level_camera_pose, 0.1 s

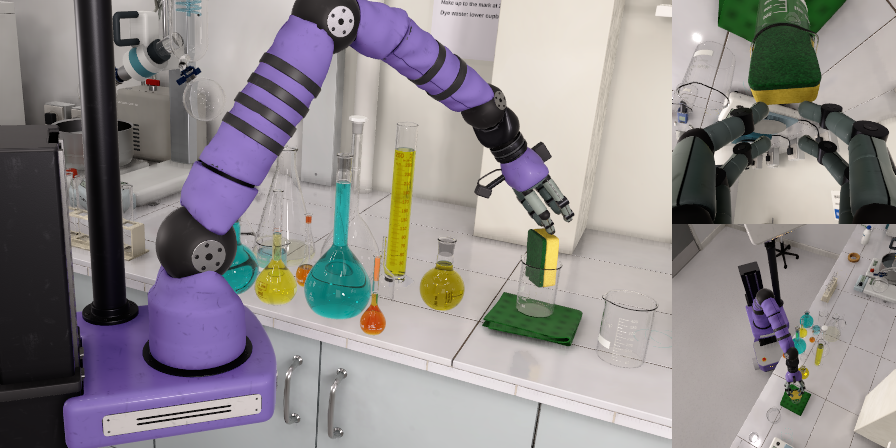R 411 397 1233, 61 79 8, -14 0 99, 26, tips 19 -21 145, 18 21 145, -18 21 145, -18 -21 145. Camera 601, 2 33 94, 100 -5 0
R603599558561579508486500599026t500500500i500500500m500500500r500500500

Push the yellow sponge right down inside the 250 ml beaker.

R603602558561579508486500599024t500502502i500498502m500499502r500502502
